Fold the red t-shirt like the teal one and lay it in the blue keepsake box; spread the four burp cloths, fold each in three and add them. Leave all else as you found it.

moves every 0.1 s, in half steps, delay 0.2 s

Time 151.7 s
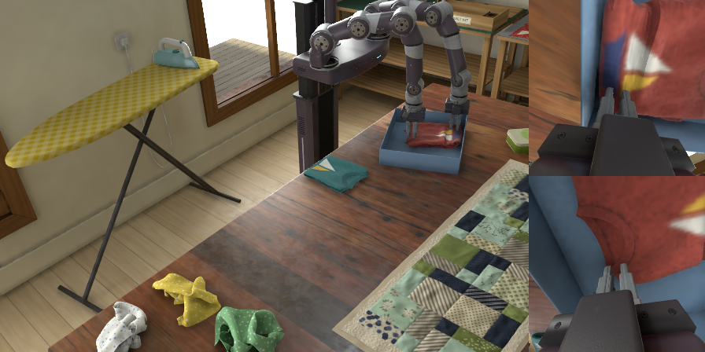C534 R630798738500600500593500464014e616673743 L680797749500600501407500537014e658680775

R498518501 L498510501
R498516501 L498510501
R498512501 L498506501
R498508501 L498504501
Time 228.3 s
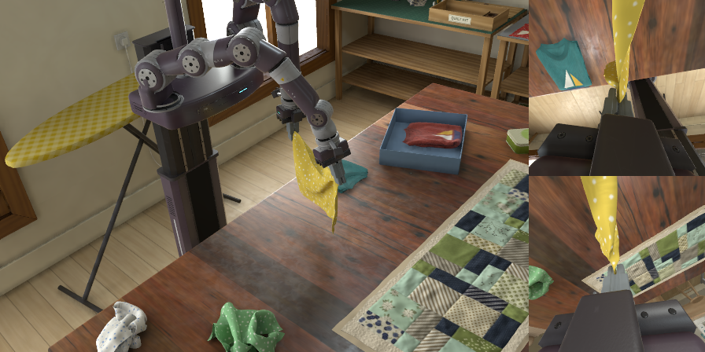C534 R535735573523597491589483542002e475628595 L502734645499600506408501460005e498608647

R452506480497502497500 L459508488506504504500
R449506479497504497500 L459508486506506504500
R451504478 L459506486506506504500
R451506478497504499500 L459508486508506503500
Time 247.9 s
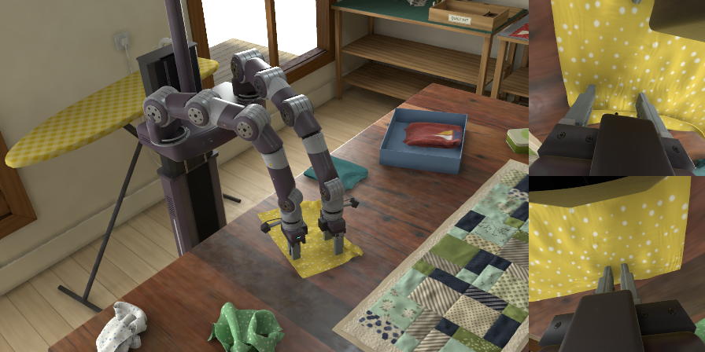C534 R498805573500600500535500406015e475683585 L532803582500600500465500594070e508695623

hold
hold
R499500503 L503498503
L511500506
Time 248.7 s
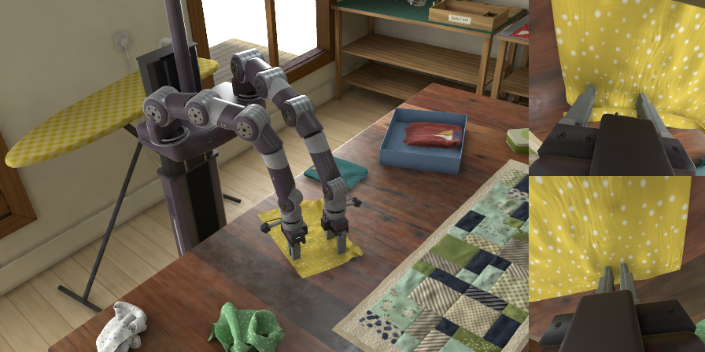C534 R498806573500600500535500406014e475683585 L536804583500600500465500594070e510697624

L529498511
L529498511
L530498513
L528498514
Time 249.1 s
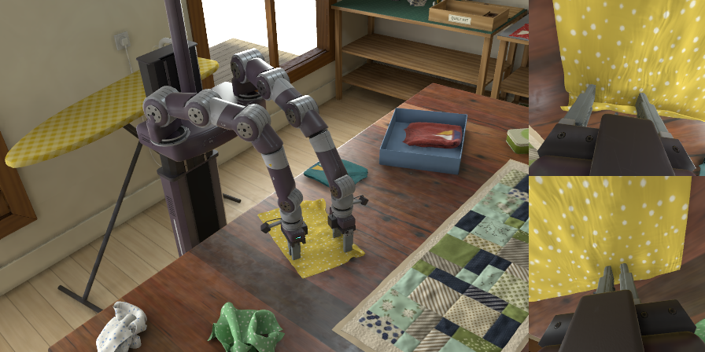C534 R498806573500600500535500406014e475683585 L542804585499600500465500594070e513699626

L527498512499500498500
L524498514
L519498513
L515496513
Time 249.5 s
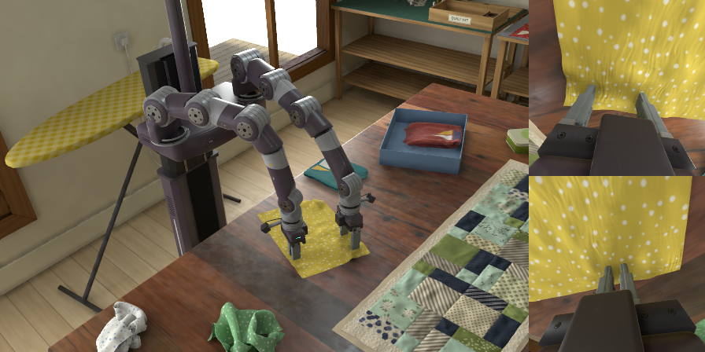C534 R498806573500600500535500406014e475683585 L547804587500600500465500594070e515700628

L509488511
L503476512
L498466514
L496460515
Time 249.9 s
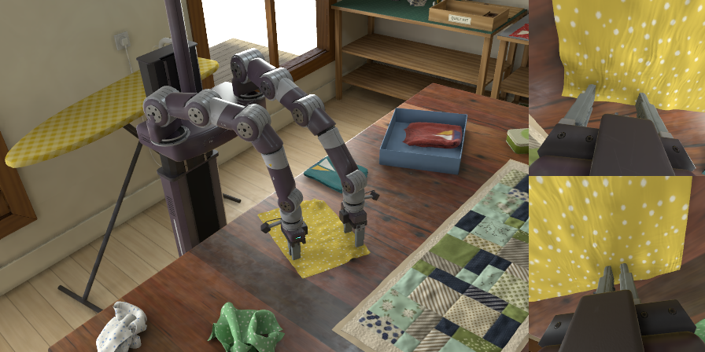C534 R498806573500600500535500406014e474683585 L550802590500600500465500594070e518697630

L496470511
hold
hold
hold
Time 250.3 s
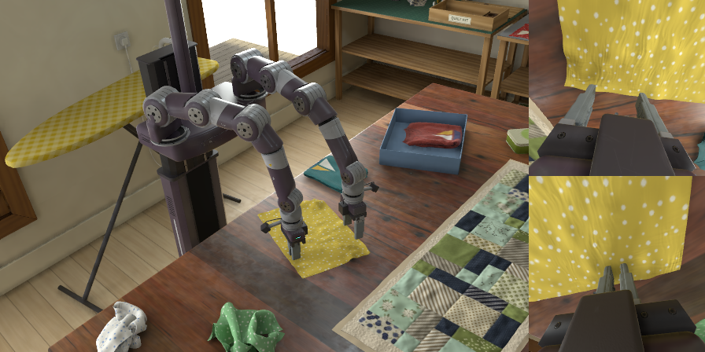C534 R498806573500600500535500406014e475683585 L550796592500600500465501594070e519689629

L489492534500498500490
L477484567500496500480
L470480584500496500500
L468484585502496499490
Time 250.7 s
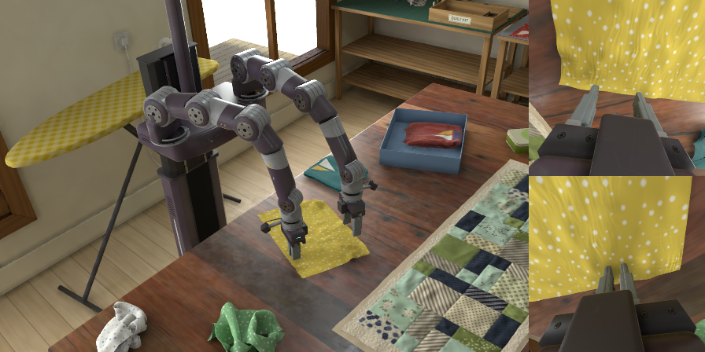C534 R498806573500600500535500406014e475683585 L548795598500600499464501593050e520683630

L467488583502496499500
L465492579501496502490
L464494575501496502500
L462496576502496499494
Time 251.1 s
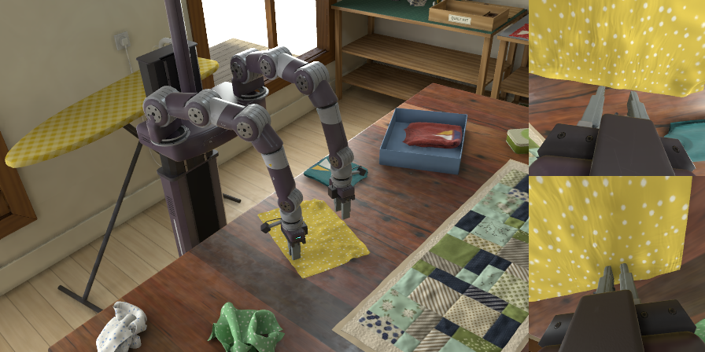C534 R498806573500600500535500406014e474683585 L541793615500600499462501592030e522672635

L455500580502496499500
L447504583501498502495
L445508584
L448510580500500500495
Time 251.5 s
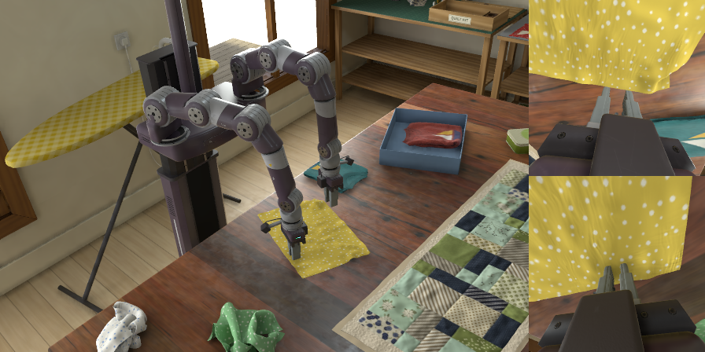C534 R498806573500600500535500406014e474683585 L532793631500600500459500591019e523667639

L457512565
L468514547502500499500
L480514524
L492514510
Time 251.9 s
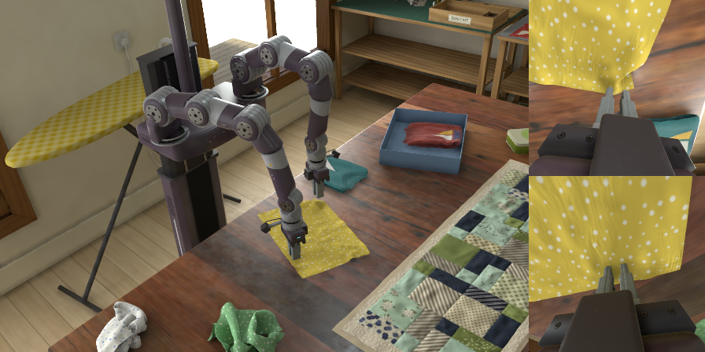C534 R498806573500600500535500406014e474683585 L523796645500600499459501591014e525669643

L496516502
L496516502
L496516502
L498518501
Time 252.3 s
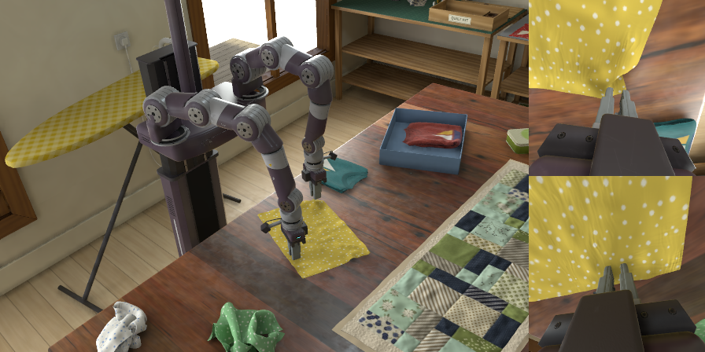C534 R498806573500600500535500406014e474683585 L522799646500600500459500591014e526673642

L498518501
L498518501
L498510501
hold
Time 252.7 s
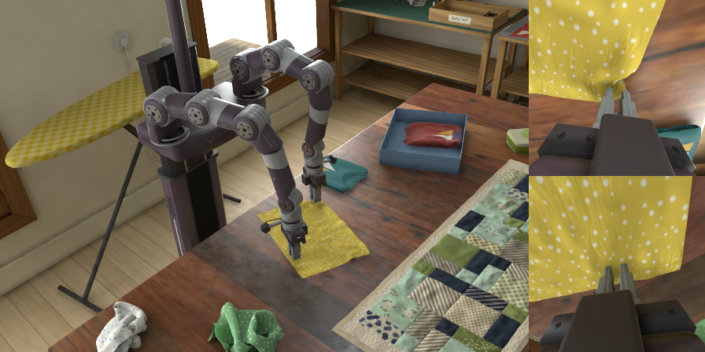C534 R498806573500600500535500406014e474683585 L522804646500600500459500591014e526677642

L498500501
hold
L499500503
L500500509
L501500517
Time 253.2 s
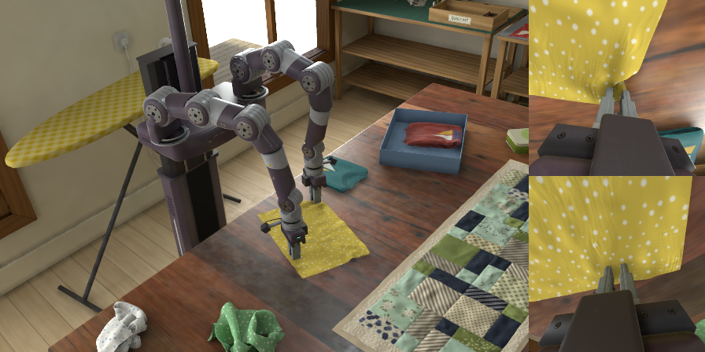C534 R498806573500600500535500406014e474683585 L522804646500600500459500591014e526678642

L500500520
L500500520
L498500516
L498500514
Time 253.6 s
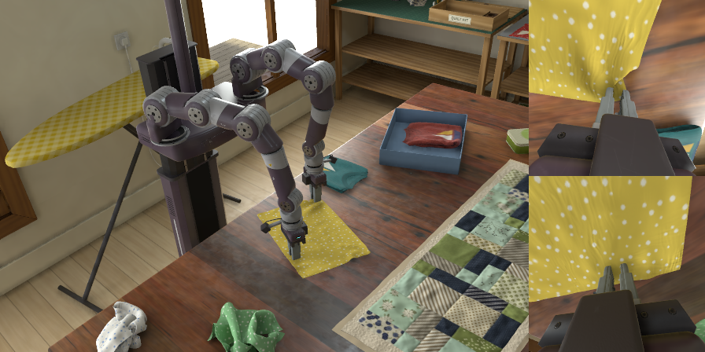C534 R498806573500600500535500406014e474683585 L522804650500600500459500591014e528678645

L498500510
R498500501500500500503 L499498507500500500503
R497494503500496500500 L499496503
R496486506500494500506 L497492499502500499504
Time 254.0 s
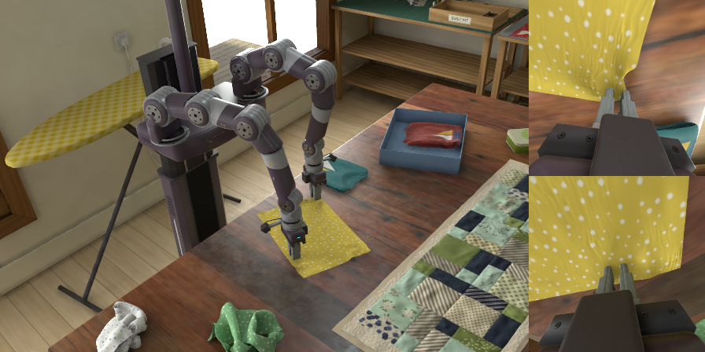C534 R498806573500600500535500406014e474683585 L522804652500600500460500591016e529678647

R495478509499492498500 L497486497
R494474511499492498503 L495482498500500500503
R489472516 L494480496
R486472522501498502503 L493482494500500500504
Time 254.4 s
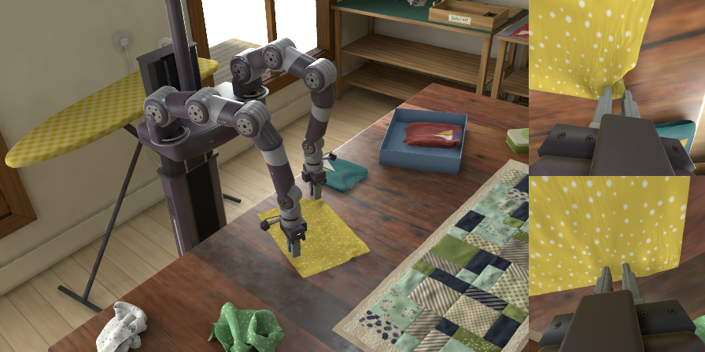C534 R498802575501600500540500408023e475679586 L522802651500600500459500591023e528676646

R480472529 L494484492
R472472536500500500503 L491484491500500500503
R469470543 L492482488
R467472543 L492482486
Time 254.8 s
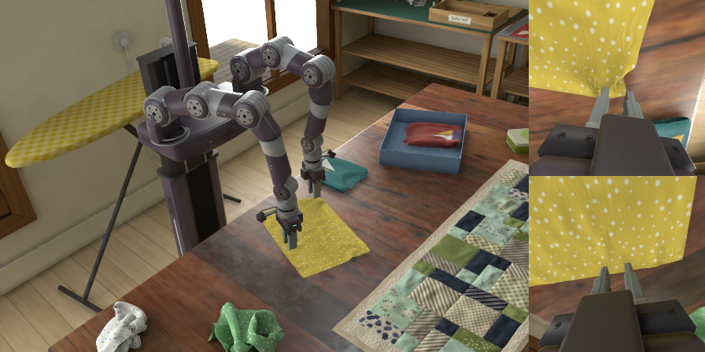C534 R494796580500600500540500408029e475671589 L521798650500600500459500591030e527672644

R476482529
hold
R498498501
hold
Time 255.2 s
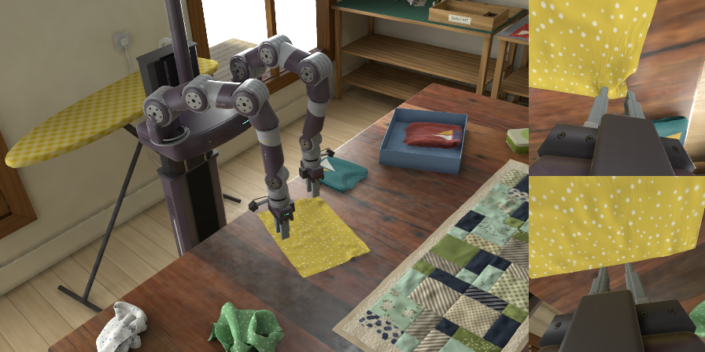C534 R489792586500600500540499409029e475666592 L520796648500600500459500591030e525670643

L498498501
hold
hold
R497500499
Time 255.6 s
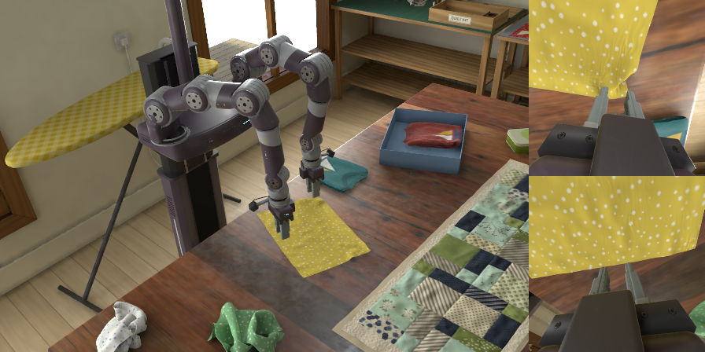C534 R489792586500600500540500409029e475666592 L520796648500600500460500591030e525670643

R497500499
hold
hold
R483502540
R470504579 L496498502
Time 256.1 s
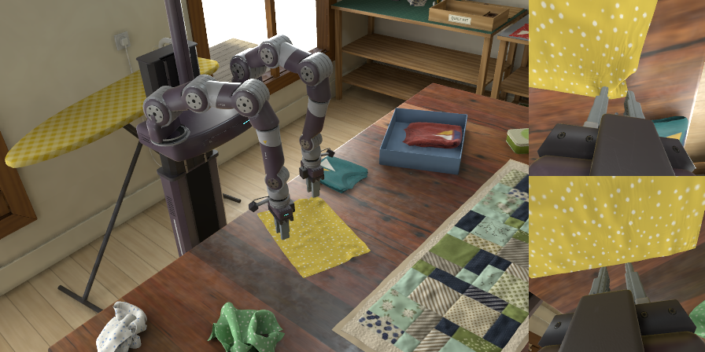C534 R489793586500600500540500409029e475666592 L520796648500600500460500591030e525670643

R465506597 L497498503
R467506592500498500500 L498500505
R466508585 L497502503
R470508579 L496502502500498500500
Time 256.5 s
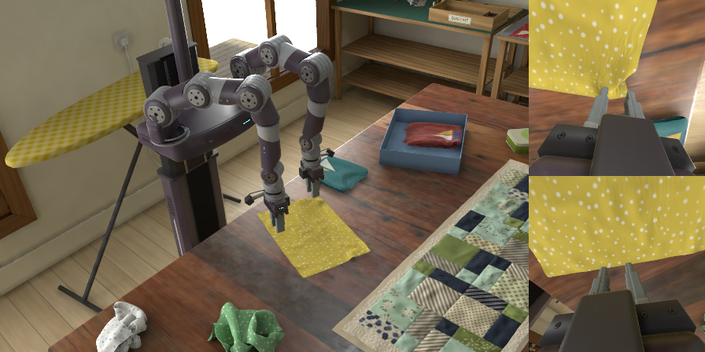C534 R484794601500600500540500409029e478666604 L520796648500600500460500591030e525670643

R473510571 L496502502
R475510566 L497502503
R478510558 L497502503
R479510551 L496502502
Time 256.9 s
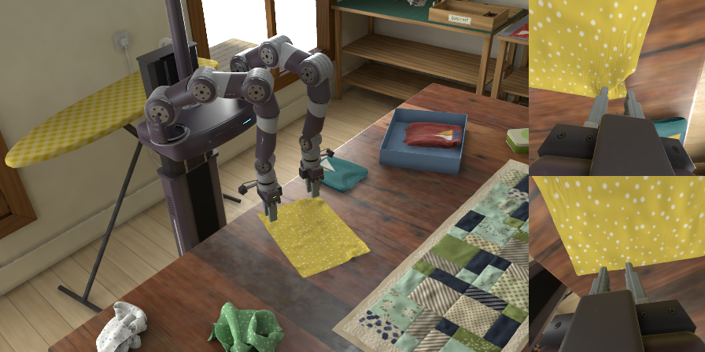C534 R478796616500600499541499409029e480668618 L520797649500600500459500591030e525671643

R482512543 L496504502
R487512534502498499500
R490512522 L498504501
R492512512 L497504499500498500500
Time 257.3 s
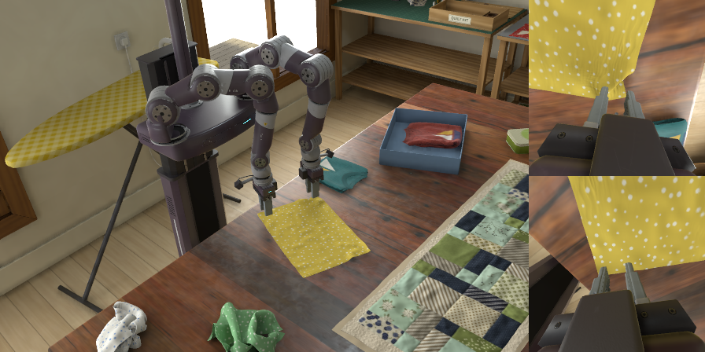C534 R474798627500600499541499409029e480671628 L519798649500600500459500591030e526672643

R494514507 L497508499
R497514503 L497510499
R497514499 L498512501
R499516498 L498516501
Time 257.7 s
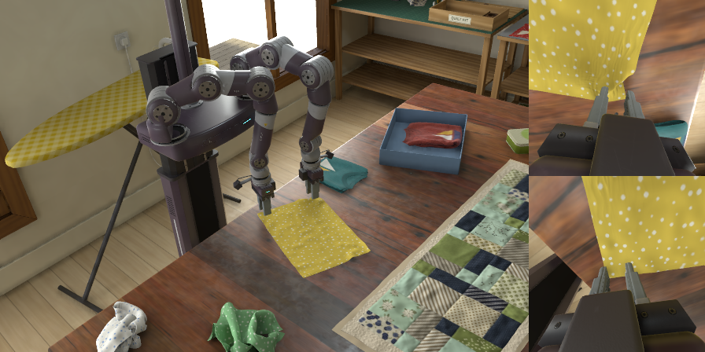C534 R473801629500600500542500409029e480675630 L519800649500600500458500591030e526674643

R497518499 L498518501
R498516501 L497518499
R498508501 L497510499
R498504501
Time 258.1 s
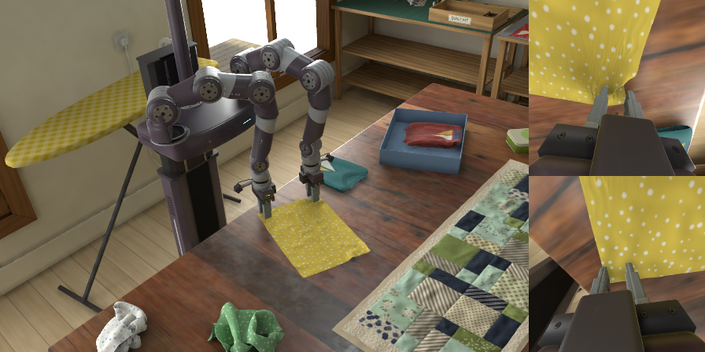C534 R473805629500600500542500409029e481678630 L519804649499600500458500591030e526678643

hold
hold
L498502501
R497504499500500500496 L498502501499500498495
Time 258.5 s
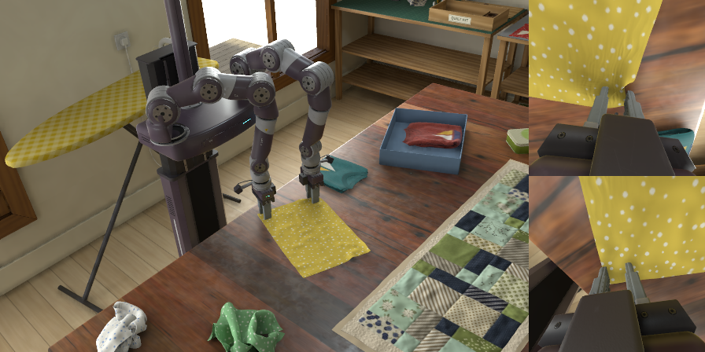C534 R473805629500600500542500409029e481678630 L519804649500600500458500591030e526678643

R500504496 L498502496
R501504493500500500494 L501502493500500500490
R502504490 L502502490
R500504491500500500496 L503502492500500500490
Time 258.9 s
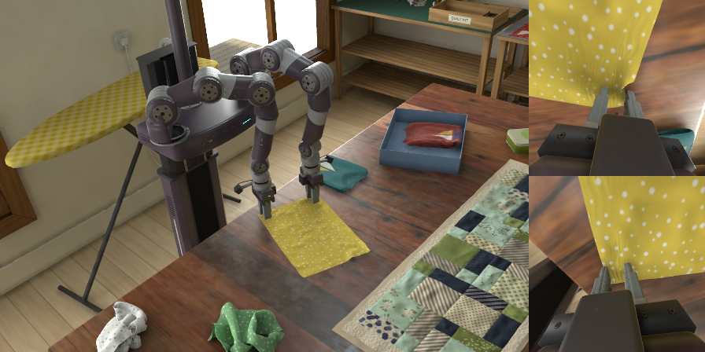C534 R474805629500600500542500409021e481678629 L519804649500600500458500591030e526678642

R501504493 L501502493500500500496
R499504494499500498495 L501502493500500500490
R499504494 L501502493
R499504494500500500494 L502502495500500500495
